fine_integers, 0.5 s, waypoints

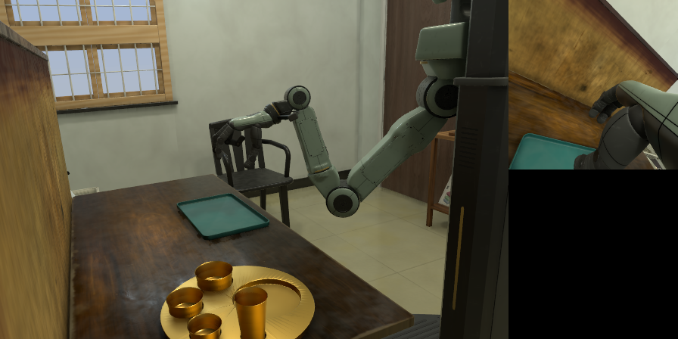R 330 541 925, 6 38 -92, 29 88 38, 70, tips 20 12 148, 30 100 150, 8 101 150, -13 48 80. Base. Camera -744 913 1185, 90 -36 -25, -39 -92 -5
32976,54147,92482,4716,30389,6199,6968,1986,1179,14849,3048,10048,14982,779,10067,14988,-1332,4846,8012,0,0,0

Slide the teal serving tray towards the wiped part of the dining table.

done
